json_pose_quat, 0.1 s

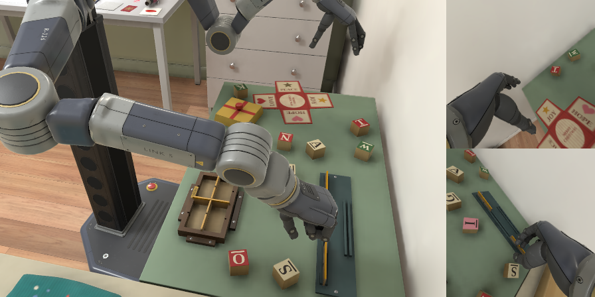R 585 -356 89, 0 0 -100, 88 48 0, 16, tips 15 31 124, 23 63 126, 6 63 125, -10 40 66, -21 39 60. L 561 219 172, 0 0 -100, -100 0 0, 96, tips 15 12 123, 21 -106 124, 4 -106 125, -13 -107 122, -28 -104 102. Base. Camera 589 -789 626, -25 72 -65, 95 32 -1
{"right": {"position": [0.585, -0.356, 0.089], "rotation": [0.002, 0.510, 0.860, 0.000], "gripper": 0.016, "thumb": [0.015, 0.031, 0.124], "index": [0.023, 0.063, 0.126], "middle": [0.006, 0.063, 0.125], "ring": [-0.010, 0.040, 0.066], "little": [-0.021, 0.039, 0.060]}, "left": {"position": [0.561, 0.219, 0.172], "rotation": [0.000, 0.707, -0.707, -0.001], "gripper": 0.096, "thumb": [0.015, 0.012, 0.123], "index": [0.021, -0.106, 0.124], "middle": [0.004, -0.106, 0.125], "ring": [-0.013, -0.107, 0.122], "little": [-0.028, -0.104, 0.102]}, "base": [0.000, 0.000, 0.000]}

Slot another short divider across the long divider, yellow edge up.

{"right": {"position": [0.611, -0.366, 0.085], "rotation": [0.002, 0.576, 0.817, 0.000], "gripper": 0.017, "index": [0.023, 0.062, 0.126], "ring": [-0.010, 0.040, 0.065]}}
